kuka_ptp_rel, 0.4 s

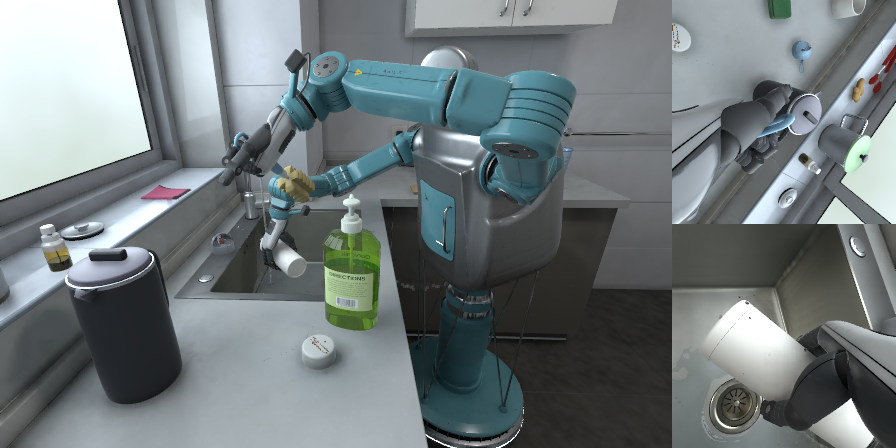R joints 73 15 -57 75 48 -91 25, 583 -93 194, -37 -15 -91, 86 32 -40, 40, tips 15 21 123, 21 76 124, 5 75 124. L joints 143 45 -112 92 74 -60 -147, 705 272 597, 98 -19 1, -7 -32 95, 0, tips 65 -96 79, 23 -44 60, 5 -43 55. Torso joints 200. Base. Camera 624 828 695, -19 -90 -39, -98 22 -1

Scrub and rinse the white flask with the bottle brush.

R: PTP_REL {A1 -0.24, A2 -5.03, A3 -20.43, A4 -5.56, A5 -27.04, A6 -4.17, A7 9.31}
R: GRIP(25.2)
